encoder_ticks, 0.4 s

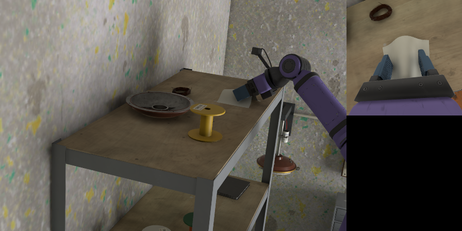R joints 58 -26 21 83 31 70 158, 589 -127 431, 81 -14 -57, -17 -99 0, 62. Camera 253 1443 881, 32 -89 -32, -93 -36 7
2712,1755,2285,2990,2405,2840,3845,62

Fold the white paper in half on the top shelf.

2717,1770,2290,2950,2397,2862,3859,61
